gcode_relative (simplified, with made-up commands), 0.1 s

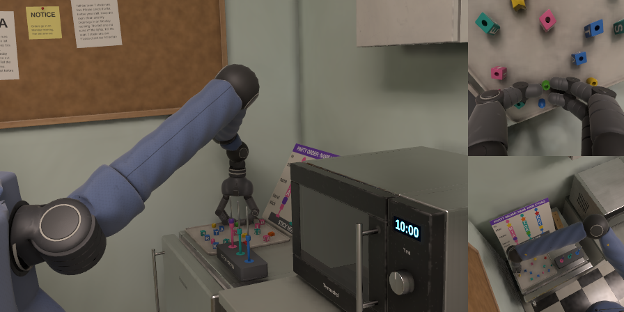R 826 -581 7, 2 5 -100, 12 99 5, 9, tips 0 -17 159, 15 15 160, -15 14 160. Base. Camera -1040 -617 597, 98 2 -18, 1 -100 -5

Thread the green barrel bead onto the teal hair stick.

G91 G1 X0.0 Y0.0 Z0.0 A0.0 B0.0 C0.0 S8.3
M100 (index) 0.0 1.3 0.2
M100 (middle) 0.0 -1.3 0.0
